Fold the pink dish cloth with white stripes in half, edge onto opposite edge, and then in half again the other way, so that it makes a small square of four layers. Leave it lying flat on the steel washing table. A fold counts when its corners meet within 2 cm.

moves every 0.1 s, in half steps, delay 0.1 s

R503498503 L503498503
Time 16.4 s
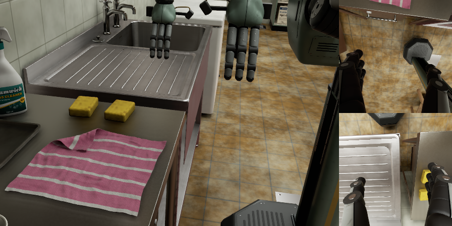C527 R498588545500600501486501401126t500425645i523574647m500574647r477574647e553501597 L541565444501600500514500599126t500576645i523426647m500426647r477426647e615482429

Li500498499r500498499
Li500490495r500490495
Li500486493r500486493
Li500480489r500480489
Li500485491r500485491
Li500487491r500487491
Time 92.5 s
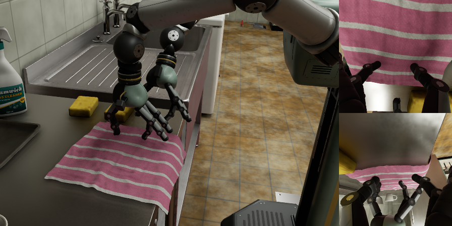C527 R493620483479581445595502468068t500457645i523603629m500542646r477602629e546540587 L479626461502600497403503525062t500541645i523398629m500461647r477398629e546525446

L510526500
L508520500
L506514499
hold
L504510501
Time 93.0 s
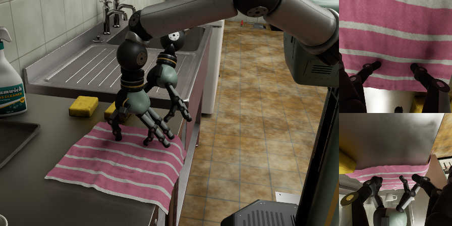C527 R493619483479581445595502468068t500457645i523603629m500542646r477602629e546540587 L480629461501600497403502525062t500541645i523398629m500462646r477398629e546527445

hold
Lm500499501
L506508499
hold
Lt500499501
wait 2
Lt500497500m500503500
L506508501t500495500m500505500
L506506501
Lt500495500m500505500
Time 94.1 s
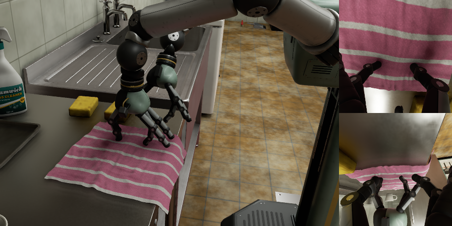C527 R493620483479581445595502468068t500457645i523603629m500542646r477602629e546540587 L480629461501600497403502525058t500539645i523398629m500464647r477398629e546526445

Lt500495500m500505500
Lt500495500m500505500
Lt500495500m500505500
Lt500495500m500505500
Lt500495500m500505500
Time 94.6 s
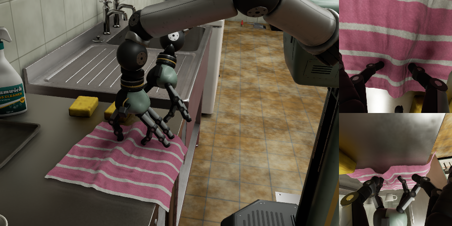C527 R493620483479581445595502468068t500457645i523603629m500542646r477602629e546540587 L480629461501600497403502525048t500535645i523398629m500470646r477398629e547526445

Lt500495500m500505500
Lt500495500m500505500
L504508499t500495500m500505500
Lm500504500
L506506499t500496500m500504500
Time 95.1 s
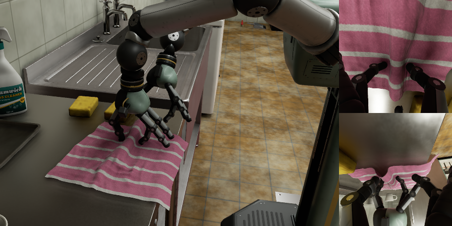C527 R493620483479581445595502468068t500457645i523603629m500542646r477602629e546540587 L480629461501600497403502525037t500531645i523398629m500476646r477398629e546526445

Lt500496500m500504500
Lt500496500m500504500
Lt500496500m500504500
Lm500504500
Lt500496501m500504501
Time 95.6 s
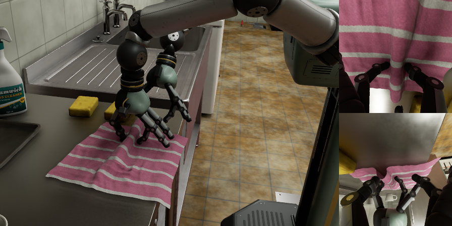C527 R493620483479581445595502468068t500457645i523603629m500542646r477602629e546540587 L480629461501600497403502525029t500527644i523398629m500481646r477398629e547526445

Lm500504501
L506508499t500496500m500504500
Lt500496500m500505500
L504506499t500495500m500505500
Lm500504500
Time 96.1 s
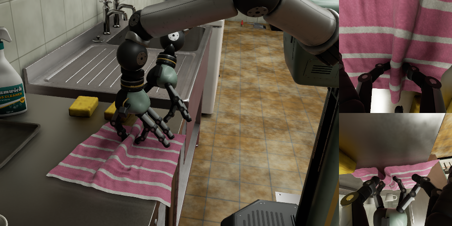C527 R493620483479581445595502468068t500457645i523603629m500542646r477602629e546540587 L480629461501600497403502525017t500522644i523398629m500488646r477398629e546526445

Lt500496500m500504500
L506508501t500496500m500504500
L506506501t500497501m500504501
Lt500497501m500504501
Lt500497501m500504501
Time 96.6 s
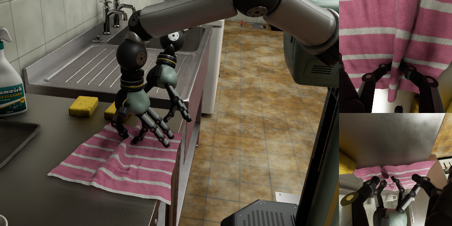C527 R493620483479581445595502468068t500457645i523603629m500542646r477602629e546540587 L480629461501600497403502525006t500517644i523398629m500494646r477398629e546526445

Lt500496500m500505500
Lt500496500m500504500
Lt500496500
Lt500498499i500501501m500505498r500501501
Lt500493498i500504504m500511495r500504504
Lt500489496i500506505m500517491r500506505
L504506499t500489496i500506505r500506505
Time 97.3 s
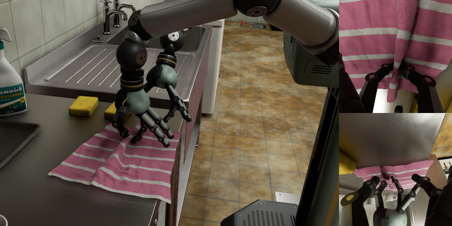C527 R493620483479581445595502468068t500457645i523603629m500542646r477602629e546540587 L480629461501600497403502525000t500515645i523399631m500497647r477399631e546526445

Li500506505r500506505
Li500506505r500506505
Li500507505r500507505
hold
hold
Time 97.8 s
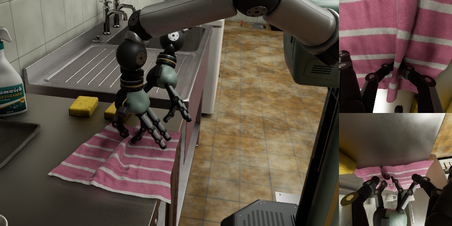C527 R493620483479581445595502468068t500457645i523603629m500542646r477602629e546540587 L480629461501600497403502525000t500515645i523409639m500497647r477409639e546526445

Lt500493497i500499500m500513493r500499500
Lt500506500i500494496m500493499r500494496
Lt500521501i500491493m500471501r500491493
Lt500526501i500494495m500464501r500494495
Lt500528501m500466500
Lt500524499i500496497m500474498r500496497
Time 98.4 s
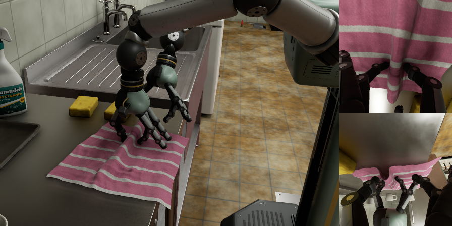C527 R493620483479581445595502468068t500457645i523603629m500542646r477602629e546540587 L480629461501600497403502525046t500533645i523405636m500468647r477405636e546526445

Lt500519499i500495496m500482498r500495496
Lt500514499i500496497m500492499r500496497
Lt500504500i500494495m500502501r500494495
Lt500485500i500498498m500521499r500498498
Lt500470496i500501501m500540492r500501501
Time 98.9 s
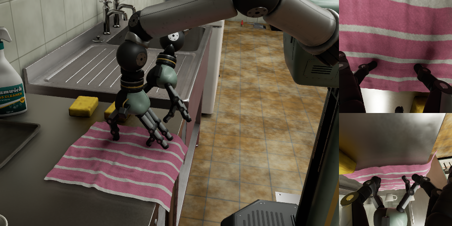C527 R493620483479581445595502468068t500457645i523603629m500542646r477602629e546540587 L480629461501600497403502525076t500548644i523400632m500455646r477400632e546527445

L502502502t500459490i500505504m500552481r500505504
Lt500503501i500496496m500490502r500496496
L502502500t500517504i500495496r500495496
Lt500522505
L504504501t500518503m500485502
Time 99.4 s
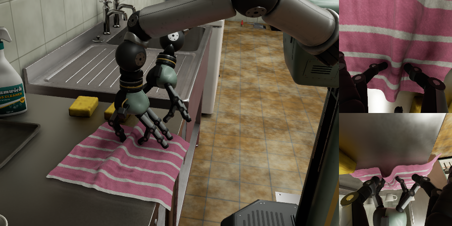C527 R493620483479581445595502468068t500457645i523603629m500542646r477602629e546540587 L480629461502600497403502525043t500531643i523399631m500470646r477399630e546527445

Lt500514501i500499499m500492500r500499499
L500506500t500512501m500494500
Lt500510501
L502504502m500496501
hold
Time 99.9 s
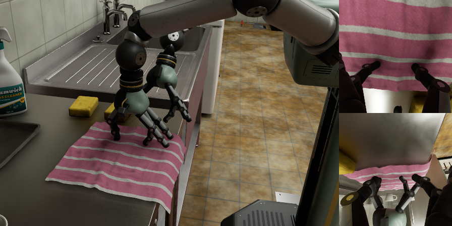C527 R493620483479581445595502468068t500457645i523603629m500542646r477602629e546540587 L479629461501600497403502525068t500545645i523397629m500459646r477397629e546527445

Lt500503501m500499501
L502504500t500501500
hold
L502502500t500499500m500499500
hold
L502504500t500498500m500501500
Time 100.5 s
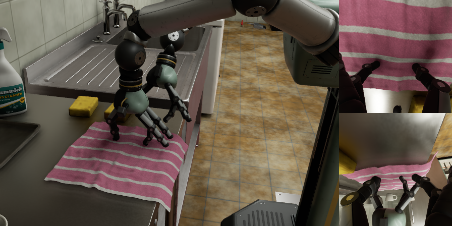C527 R493620483479581445595502468068t500457645i523603629m500542646r477602629e546540587 L479629461502600497403502525068t500545645i523397629m500459647r477397629e546526446

Lt500498500
Lt500498500
Lt500497500
Lm500502500
Lt500496500
Lt500496500
L504506501t500496500
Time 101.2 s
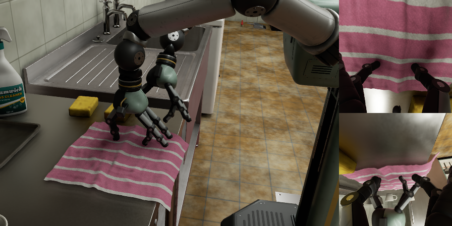C527 R493620483479581445595502468068t500457645i523603629m500542646r477602629e546540587 L479629461501600497403502525065t500542645i523397629m500460647r477397629e546527446

Lt500496500m500502499
L506508501
hold
Lm500501500
hold
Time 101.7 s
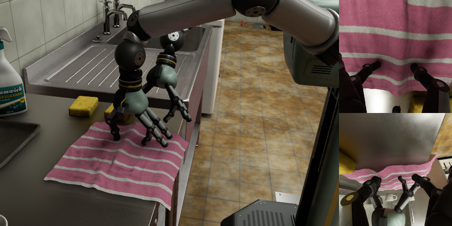C527 R493620483479581445595502468068t500457645i523603629m500542646r477602629e546540587 L479629461501600497403501525061t500541645i523397629m500462646r477397629e546527445

hold
Lt500497501m500500501
hold
L506508499
hold
L506510499500500498500
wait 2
Lt500497500m500501501
L506508501t500495499m500504500
Lm500505500
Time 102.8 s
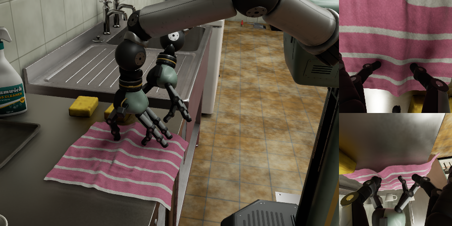C527 R493620483479581445595502468068t500457645i523603629m500542646r477602629e546540587 L479629461500600498403501525061t500540645i523397629m500462647r477397629e546527445

Lt500495500m500505500
L504506499t500495500m500505500
Lm500505500
Lt500495500m500505500
Lm500504500
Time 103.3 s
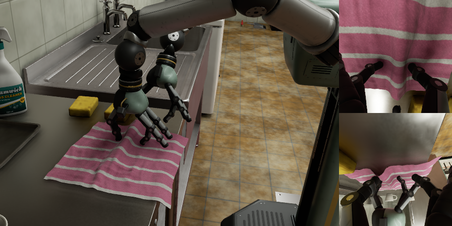C527 R493620483479581445595502468068t500457645i523603629m500542646r477602629e546540587 L479629461501600498403501525050t500535645i523397629m500467646r477397629e546527445

Lt500496500m500504500
Lt500496500m500504500
Lt500496500m500504500
Lt500496501m500504501
Lt500496501m500504501
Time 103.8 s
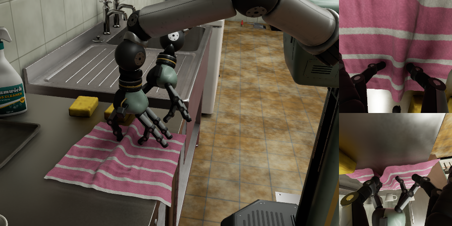C527 R493620483479581445595502468068t500457645i523603629m500542646r477602629e546540587 L479629461501600498403501525041t500531644i523397629m500473646r477397629e546527445

Lt500496500m500504500
Lt500495500m500505500
Lt500495500m500505500
hold
Lt500496500m500504500
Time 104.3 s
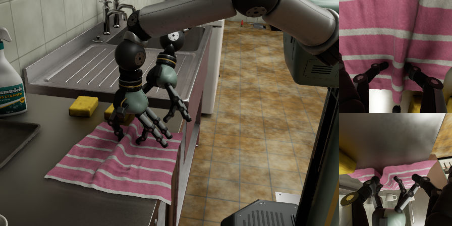C527 R493620483479581445595502468068t500457645i523603629m500542646r477602629e546540587 L479629461501600498403501525031t500527645i523397629m500479646r477397629e546527445

Lt500496500m500504500
Lt500496500m500504500
Lt500496500m500504500
Lt500496500m500504500
Lt500496501m500504501
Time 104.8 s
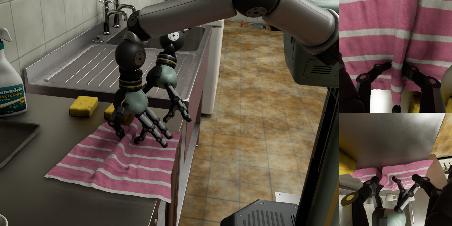C527 R493620483479581445595502468068t500457645i523603629m500542646r477602629e546540587 L479629461501600498403501525020t500522644i523397629m500485646r477397629e546527445

Lm500504501
Lt500497501m500504501
Lt500496500m500505500
Lt500495500m500505500
Lm500505500
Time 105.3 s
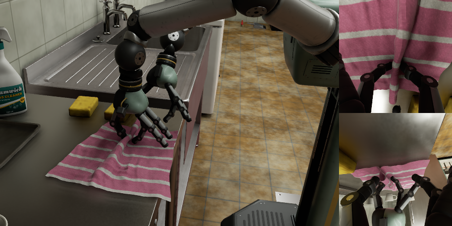C527 R493620483479581445595502468068t500457645i523603629m500542646r477602629e546540587 L479629461501600498403501525007t500516644i523397629m500491646r477397629e546527445

Lt500496500m500505500
Lt500497500m500504500
Lt500497501m500504501
Lt500497501m500504500
Lt500499500m500504499
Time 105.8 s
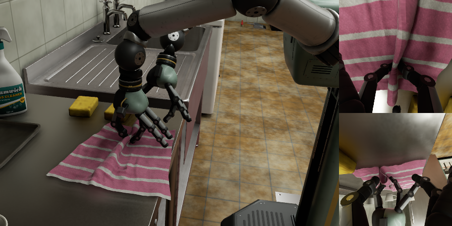C527 R493620483479581445595502468068t500457645i523603629m500542646r477602629e546540587 L479629461501600498403501525000t500513645i523397629m500496647r477397629e546527445

Lt500493498i500504503m500511495r500504503
Lt500489495i500506505m500517491r500506505
L506506501t500488495i500506505m500518490r500506505
Li500506505m500518491r500506505
Li500506505r500506505
Li500507505r500507505
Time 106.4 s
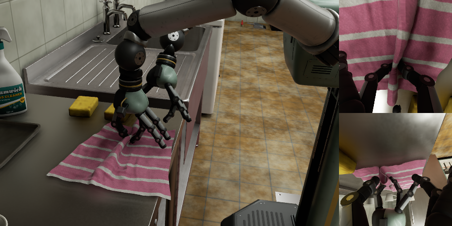C527 R493620483479581445595502468068t500457645i523603629m500542646r477602629e546540587 L479629461501600498403501525000t500513645i523404634m500496647r477404634e546526445

Rt500501500m500499500 Li500507504r500507504
R491498504496496501500t500504500m500496500 Li500507504r500507504
R476500507494492501500t500508500m500492500 L504504501i500507504r500507504
R465502511492488500500t500510500m500490500 L504502501i500507504r500507504
R461502510490486500500t500506499i500499501m500490499r500499501 Li500507504r500507504
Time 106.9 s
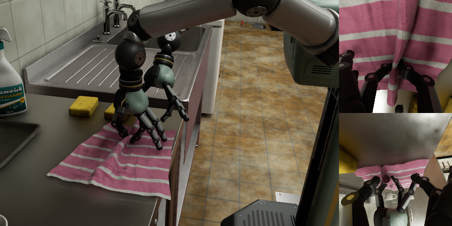C527 R489620483481579441596502472059t500461645i523603629m500537646r477602629e545543588 L479629461501600498403502525000t500513645i523415642m500496647r477415642e546526445

R465506500490490500500t500501500i500500501m500500501r500500499 L504496501
R478512487494494501500t500501500m500499500r500500499 L504488501r500503501
R490516479498496502500t500506500i500499501m500491499r500500501 L504484501
R496514481t500518496i500496503m500473492r500498502 L504484501i500501500r500502500
R501506488t500501500i500501499m500500501r500501500 L504488501
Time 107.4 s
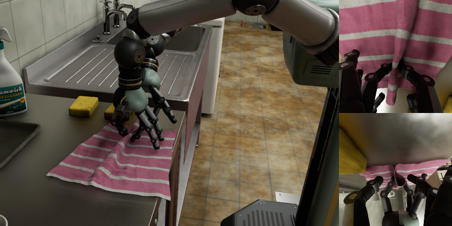C527 R482623481486576436598500479047t500466645i523601630m500531646r477602629e545550584 L479627461502600498403502525000t500513645i523421645m500496647r477421645e546526445

Rt500497501i500504496m500508502 Li500501500
R502498502i500504496 Li500501500
Ri500504496
Ri500503498
Ri500502498
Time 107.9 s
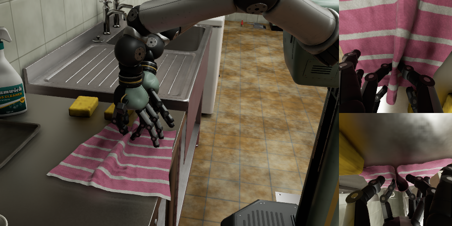C527 R481624479486575436598500479045t500468645i523599633m500530647r477603629e546551581 L479626461502600498403502525000t500513645i523423645m500496647r477423645e547525446

Ri500504496
Rt500502500i500502498m500498500
R503498503t500505500i500502498m500495500
hold
Rt500506500m500495500
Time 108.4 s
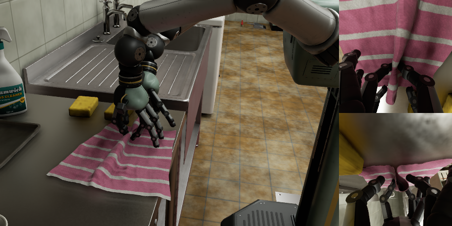C527 R482624479486575436598500479040t500470645i523602629m500528647r477603629e546551581 L479626461502600498403502525000t500513645i523423645m500496647r477423645e547525446

Rt500506500m500495500
Rt500506500m500495500
Rt500506500m500495500
Rt500506500m500495500
Rt500506500m500495500
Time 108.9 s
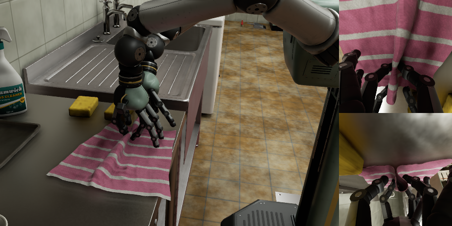C527 R482624479486575436598500479025t500478645i523602629m500521647r477603629e546551581 L479626461502600498403502525000t500513645i523423645m500496647r477423645e547525446

Rt500506500m500495500
Rt500506500m500495500
Rt500506500m500495500
Rt500506500m500495500
Rt500506500m500495500
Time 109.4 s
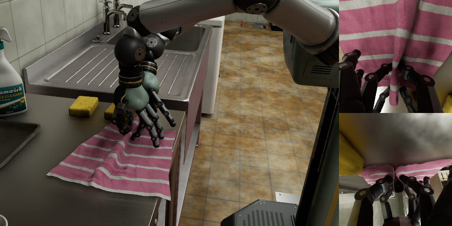C527 R482624479486575436598500479010t500486645i523602629m500514647r477603629e546551581 L479626461502600498403502525000t500513645i523423645m500496647r477423645e547525446

Rt500506500m500495500
Rt500506500m500495500
Rt500506500m500495500
Rt500506500m500494500
Rt500507499m500493499
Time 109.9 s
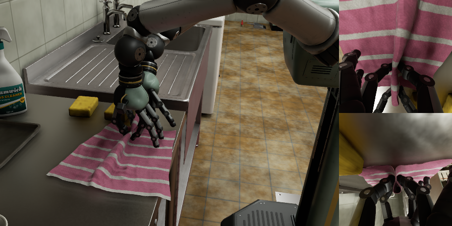C527 R482624479486575436598500479000t500492646i523602629m500510647r477603629e546551581 L479626461502600498403502525000t500513645i523423645m500496647r477423645e547525446

Rt500504498m500495498
Rt500509496i500498502m500488495r500499501
Rt500513494i500495504m500482492r500495504
Rt500515493i500494505m500479490r500492506
Ri500494505
Ri500494505r500494505
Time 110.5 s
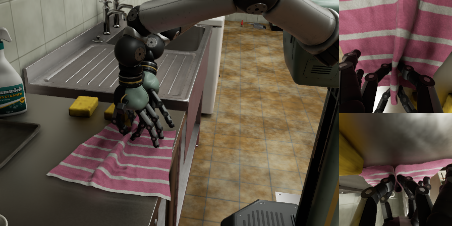C527 R482624479486575436598500479000t500493646i523597634m500509648r477596635e546551581 L479626461502600498403502525000t500513645i523423645m500496647r477423645e547525446

Ri500493505r500493504
Ri500493505r500493504
Ri500493504r500493504
Ri500493504r500493504
Ri500493504r500493504
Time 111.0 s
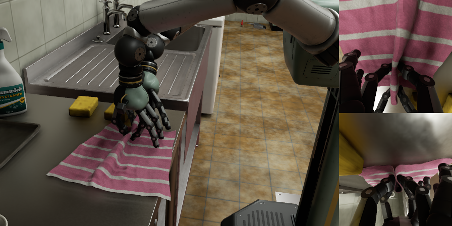C527 R482624479486575436598500479000t500493646i523588640m500509648r477587640e546551581 L479626461502600498403502525000t500513645i523423645m500496647r477423645e547525446

R505496503i500493504r500493504
Ri500493503r500494503
Ri500495502
hold
Ri500499501
Lt500492497i500497499m500513493r500497499
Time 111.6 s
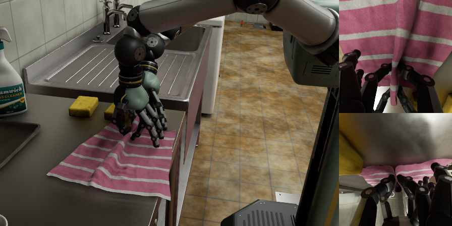C527 R482623479486575436598500479000t500493646i523578645m500509648r477578645e546551582 L479626461502600498403502525000t500513645i523423645m500496647r477423645e547525446

Lt500506500i500489494m500494499r500490495
Lt500522500i500482490m500473500r500482490
Lt500527500i500484490m500465500r500483489
Lt500523500i500487491r500487491
Li500490492r500491493
hold
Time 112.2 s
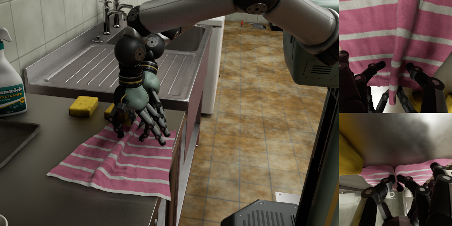C527 R482624479486575436598500479000t500493646i523578645m500509648r477578645e546551582 L479626461502600498403502525054t500536645i523403633m500465647r477403633e547525446

Lr500496497
hold
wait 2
L503496503
L503494503
L502494502
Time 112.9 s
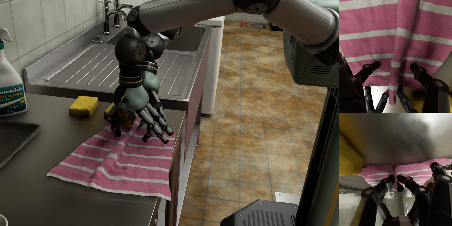C527 R482624479486575436598500479000t500493646i523578645m500509648r477578645e546551582 L479626461502600498403502525062t500540645i523397629m500461647r477397629e547525446

L500486498
L501472494
L499456485
L498444473
L494452456498500500500
